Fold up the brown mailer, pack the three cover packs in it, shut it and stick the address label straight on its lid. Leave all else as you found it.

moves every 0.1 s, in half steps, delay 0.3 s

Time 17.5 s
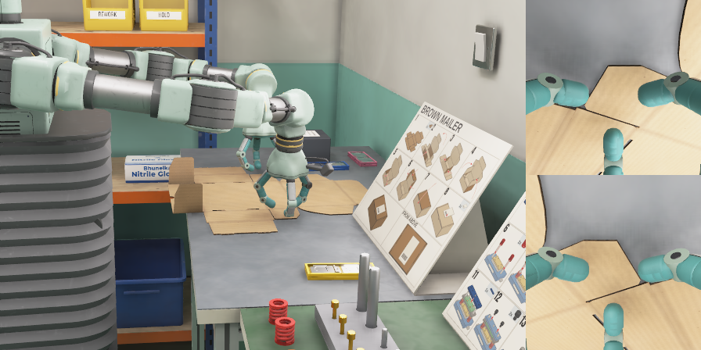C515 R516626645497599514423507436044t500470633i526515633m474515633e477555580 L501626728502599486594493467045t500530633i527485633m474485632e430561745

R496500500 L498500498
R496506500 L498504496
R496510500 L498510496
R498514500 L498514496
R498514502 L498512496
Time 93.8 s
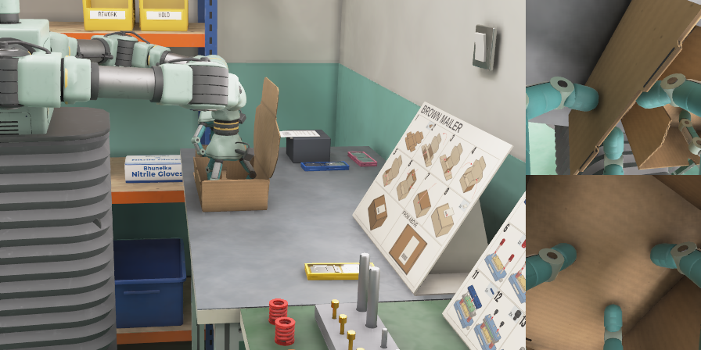C515 R481626675499600500401499484070t500457646i537522646m462521646e473551607 L472619727505594466593483467038t500528633i522488633m476486632e402552768

L497524510i500500499
L498510506i498500498
Li496501497
Rm496500502
hold
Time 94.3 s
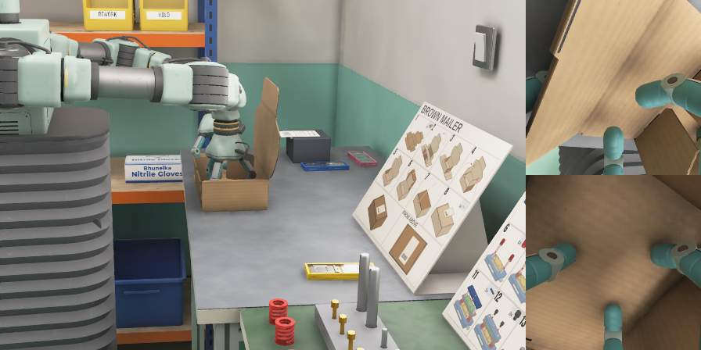C515 R481626675500600500401500484070t500457646i537522646m462521646e473551607 L471627730505595468593484467043t500528633i528485635m476486632e402555767

Ri499499501 Li498501499
hold
Rt500499500m496501501 L500498496506500500500
L500502494514500501500
L501504490522500503500
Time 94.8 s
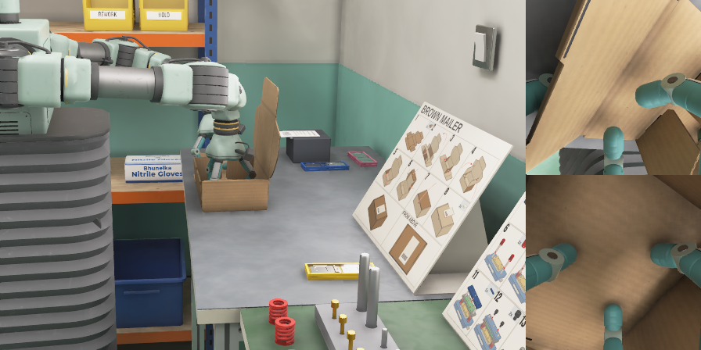C515 R481626675499600500401499484070t500457646i537521646m463521646e473551607 L471627730505595468593484467041t500528633i525486633m476486632e402555767

L501504490526500503500i498501499
L503506488532500506500e541478480
L503510486540500506500
L503508486540500506500
L503506490532500506500
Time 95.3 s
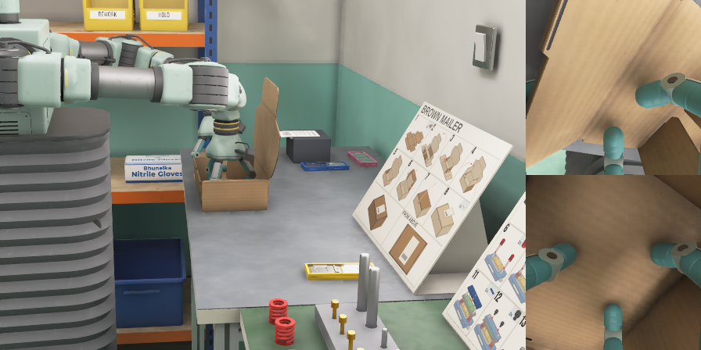C515 R481626675499600500401499484070t500457646i537521646m463521646e473551607 L471628729503599483593491465041t500528633i525486633m476486632e407553765

Rm495502501 L500500494512500503500
L498494496488500499500
L498488498470500496500
L498484500462500494500i497502499
L498480502458500492500i496502499
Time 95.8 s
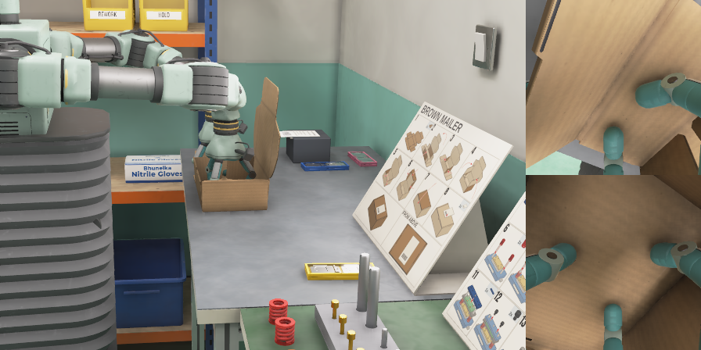C515 R481626675499600500401499484070t500457646i537521646m463521646e473551607 L472629728500600502594501465041t500528633i526485633m476486632e414550761

L500476504458500492500
Rt500499500 L500474504458500494500
Ri499500501 L500474504458500494500
L500468498464500494500
Rm495502501 L501460486472500495500
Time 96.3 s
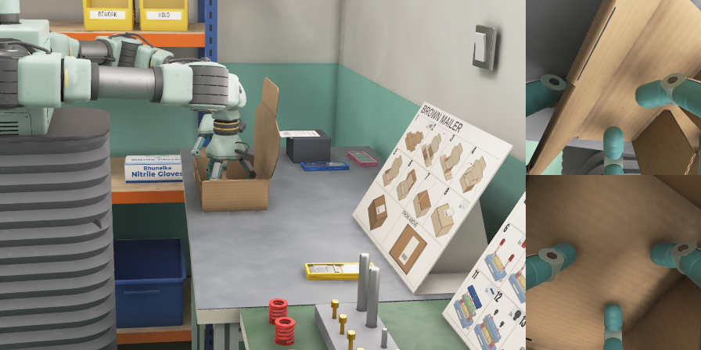C515 R481626675499600500401499484070t500457646i537521646m463521646e473551607 L472625728505595469593485467040t500528633i524486633m476486632e403554767

L503452472488500497500i499501499
L506452462506500500500
L506458456520500503500
L506470458526500503500
Rm495503501 L506478462528500505500
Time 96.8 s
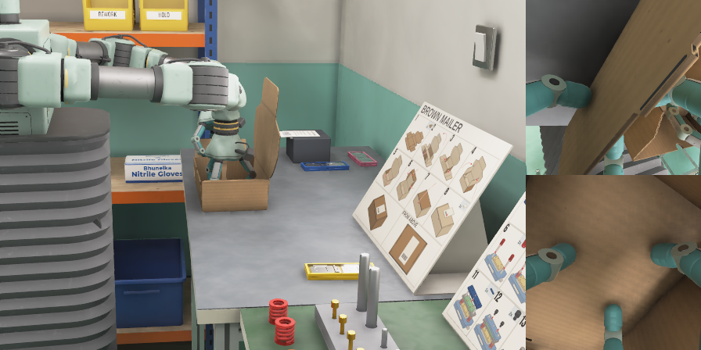C515 R481626675499600500401499484070t500457646i537522646m463521645e473551607 L472616724508588454593477470040t500528633i525486633m476486632e400553768

L506484464528500505500
L506486458532500506500
L507486448540500508500
L509486440544500506500i499501501
Ri499500500 L509490436542500506500
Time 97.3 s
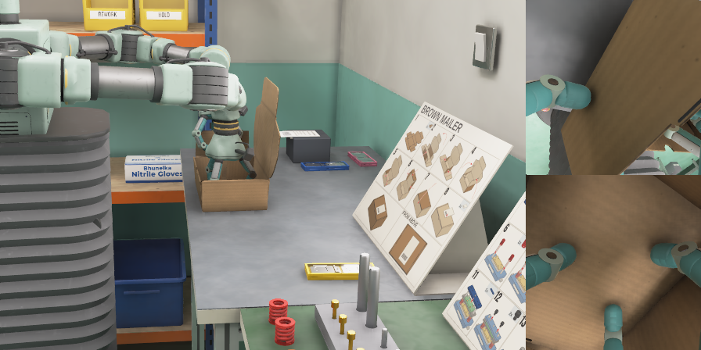C515 R481626675499600500401499484070t500457646i537522646m463521645e473551607 L473611717505596473593486466040t500528633i524486632m476486632e409547764

L509494450532500504500
Rm495502502 L504498470
Ri500499501
hold
hold
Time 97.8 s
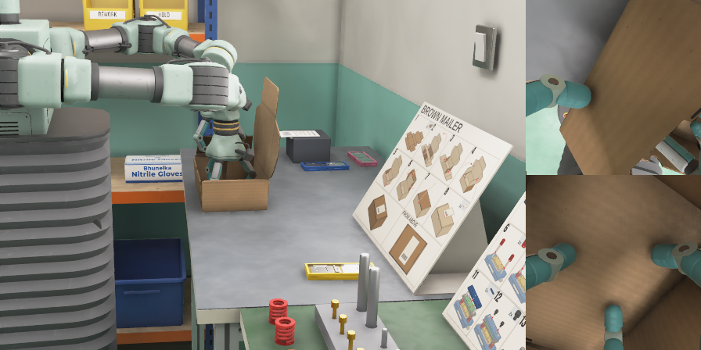C515 R481626675500600500401500484070t500457645i537522645m462522645e473551607 L475609707501600499593499464041t500528633i525486633m476486632e422540755

L497478520480500499500t500502500i501500500m498499500
L494458544458500496500
L488442567444500491500i501499500
L486442575441498487500
Ri500499502 L488450577447492479500
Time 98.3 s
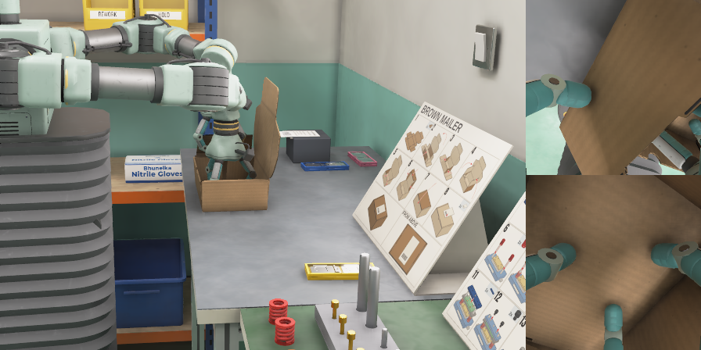C515 R481626675499600501401499484070t500457645i537522645m463522646e473551607 L475606709501599490593495465043t500529633i525486633m474485632e418540758

L492464580453482471500
L496480578464472466500
L496494576472466462500
L498502572478462461500
Rt500501500 L498506568480460459500
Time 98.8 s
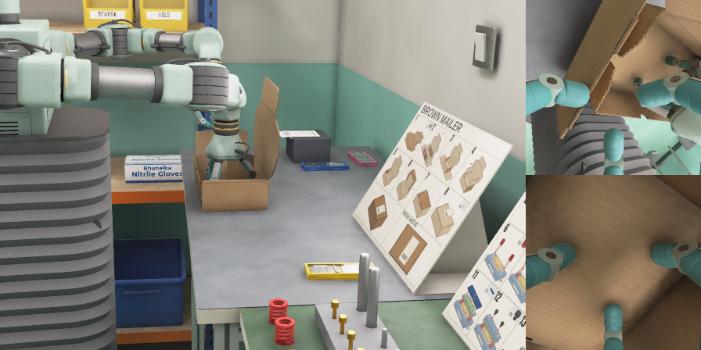C515 R481626675499600500401499484070t500456646i537522646m463521646e473551607 L473597724517588455593470477044t500530633i526485633m474485633e398545770

Rm494503501 L500506566482460459500
L499506560482462461500
L500504542489474473500
L499502520495486486500
hold
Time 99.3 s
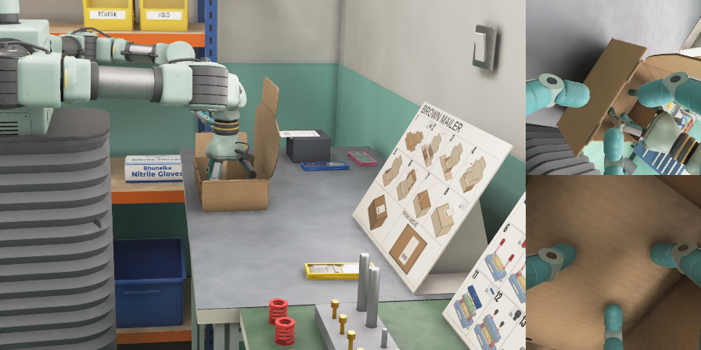C515 R481626675499600500401499484070t500457646i537522646m463521646e473551607 L474597741559566453579440514044t500530633i526485633m474485633e370552776

L500498498
hold
Ri500499501 L498502500498500500500
L493522516488500499500
Rt500499500 L489548527476500497500
L485572521470500494500
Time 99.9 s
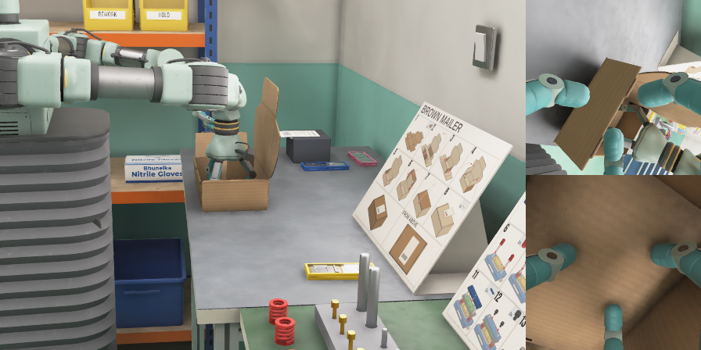C515 R481626675499600500401499484070t500457646i537522646m463522646e473551607 L474597744566561455574435520044t500530633i526485633m474485633e366552776

L486582495470500494500
L494564458478500495500
L500536426
L507494408502500500500e514490501
L511464406514500503500e524468503
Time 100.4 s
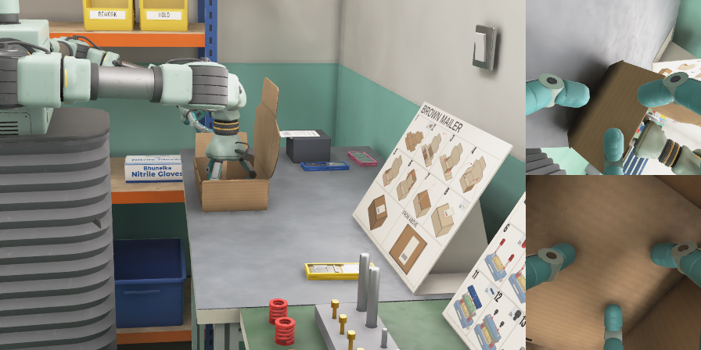C515 R481626675499600500401499484070t500457646i537522646m463522645e473551607 L472610746567550445572438531044t500530633i526485633m474485633e366559776

Ri501499501 L513450413507498512500
L510460416489494527500
L506476418474490545500
L504492420471488557500
L500506424479484563500
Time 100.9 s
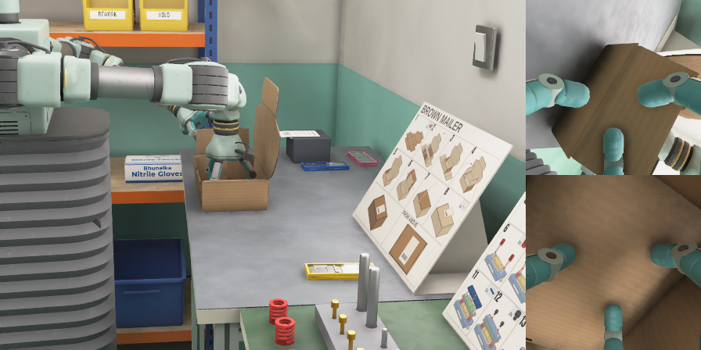C515 R481626675499600500401499484070t500457646i537522646m463522646e473551607 L473608729566552446573439530044t500530633i526485633m474485632e369556776

L498520432491478564500
Rt500500501 L493530446503474562500m500499501
L490538463513470559500
L487542483519470549500i500499500
L484546493526472539500i500496501
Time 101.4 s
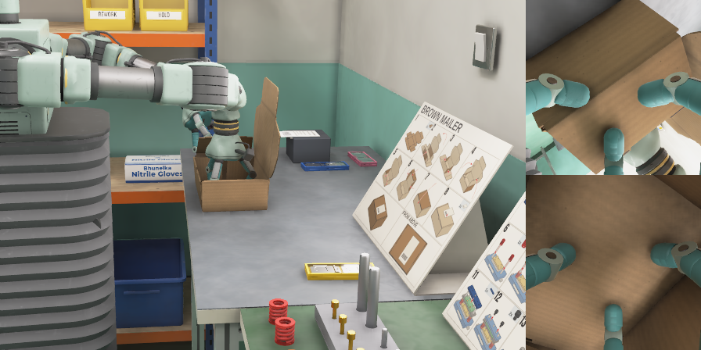C515 R481626675499600500401499484070t500457645i537522646m463522645e473551607 L474608712547566442586479546044t500530633i526485633m474486632e383552774

L484546499523478527500
L494526500515488515500i500496501
Ri501499501 Li499496501
Rt500500499 Li499496501m502499500
hold
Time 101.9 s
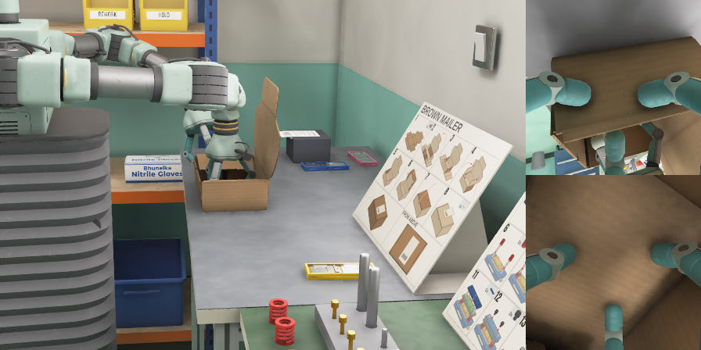C515 R481626675500600500401500485070t500457646i537522646m463522646e473551607 L471617709531588463577499564045t500530633i527487632m472485633e397547770

Lm503499500
Rt500504495i496497494m502498495 L496504496502498500500t500494500i496501501m501500500
Rt500505494m504498494 L494510496514494499500
R500512496t500505494i495497494m505497494 L494516494526492499500t500494500i496502501m499500500
R498500496t500505494i495498494m507496494 L494518496532492496500t500496500i495502500
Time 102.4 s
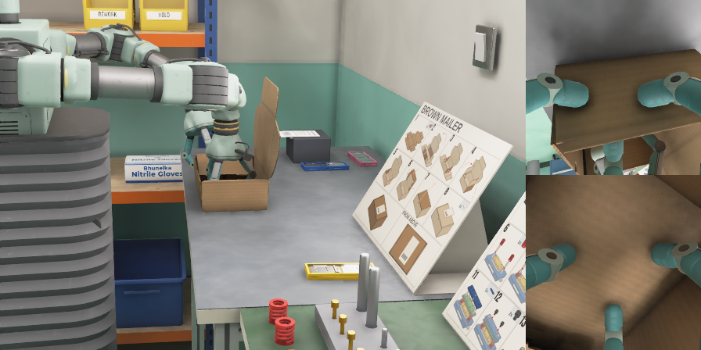C515 R481626675499600500401499484070t500457645i538522645m463522645e473551607 L471618710530589465576499565045t500530633i526485632m473484633e398547770

R498490494t500504496i495498494m506496494 L496518496530494496500t500497500i495502500
R498482496i495498494m505497494 L496518498530496494500t500501500i495502500
R498478498t500501499i496497497m504497497 L498516500528498494500t500503500i495502500e539494480
R498478498t500502498i496497498m504498498 L498514500526498491500i495502500
R498478498t500503497i496498500m504498500 L498510500524498493500i495502500
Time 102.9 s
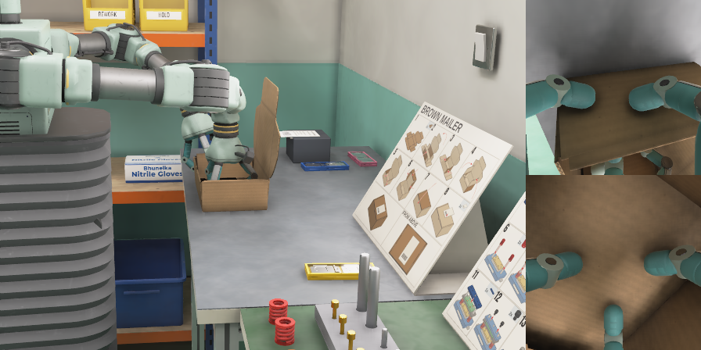C515 R481628675500600500401500484054t500465636i530517636m470518636e473552607 L470622710533593483573487567038t500522633i522489633m471484633e403546767

R498478498t500503498i495498500m505497500 L498510500522500495500i495502500
R498480500t500504499i496498500m504497500 L498508500518500497500i495502500
R498480498t500504500i496497500m505497500 L498506500512500497500i495502500
R498482498i496497500m505497500 L498506500506500496500i494502500
Rt500504500i496497500m505498500 L496506500502500496500i494502499
